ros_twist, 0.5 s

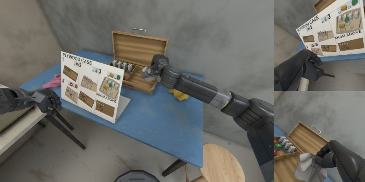R 655 -96 201, 64 11 -76, 76 3 65, 0, tips 14 36 126, 22 51 126, 4 51 127, -10 43 56, -22 42 51. L 373 342 177, 0 0 -100, -100 -8 0, 17, tips 15 -31 124, 21 -63 125, 4 -63 125, -13 -63 122, -28 -65 109. Base. Head 0 42. Camera 114 1 560, 69 0 -72, 0 -100 0

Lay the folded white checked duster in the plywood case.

right_twist: {linear: {x: 0.151, y: 0.016, z: -0.008}, angular: {x: 0.10, y: 0.19, z: -0.01}}
right_gripper: {position: 0.000}
right_thumb: {thumb_x: 0.000, thumb_y: 0.000, thumb_z: 0.000}
right_index: {index_x: 0.000, index_y: 0.000, index_z: 0.000}
right_middle: {middle_x: 0.000, middle_y: 0.000, middle_z: 0.000}
right_ring: {ring_x: 0.000, ring_y: 0.000, ring_z: 0.000}
right_little: {little_x: 0.000, little_y: 0.000, little_z: 0.000}
left_twist: {linear: {x: 0.001, y: 0.000, z: 0.000}, angular: {x: 0.00, y: 0.00, z: 0.00}}
left_gripper: {position: 0.018}
left_thumb: {thumb_x: 0.000, thumb_y: 0.000, thumb_z: 0.000}
left_index: {index_x: 0.000, index_y: 0.000, index_z: 0.000}
left_middle: {middle_x: 0.000, middle_y: 0.000, middle_z: 0.000}
left_ring: {ring_x: 0.000, ring_y: 0.000, ring_z: 0.000}
left_little: {little_x: 0.000, little_y: 0.000, little_z: 0.000}
cmd_vel: {linear: {x: 0.000, y: 0.000}, angular: {z: 0.000}}
head: {pan: 0.00, tilt: 0.00}
